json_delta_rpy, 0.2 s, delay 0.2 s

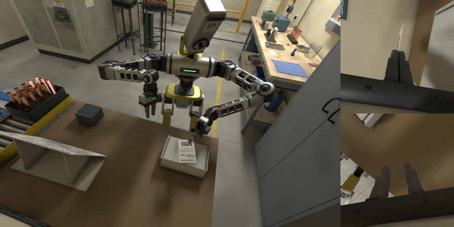R 397 -201 1027, 19 1 -98, 74 -65 14, 28. L 517 17 1000, 82 -56 -10, -8 6 -100, 0. Base. Camera 990 -101 1630, -71 1 -70, -6 100 7

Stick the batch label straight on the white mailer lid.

{"right": {"position": {"x": 34.0, "y": 34.0, "z": -6.3}, "rotation": {"roll": -0.8, "pitch": 1.9, "yaw": 6.4}, "grip": 0.00}, "left": {"position": {"x": -14.1, "y": 10.2, "z": -9.1}, "rotation": {"roll": 0.2, "pitch": 0.7, "yaw": -4.6}}}
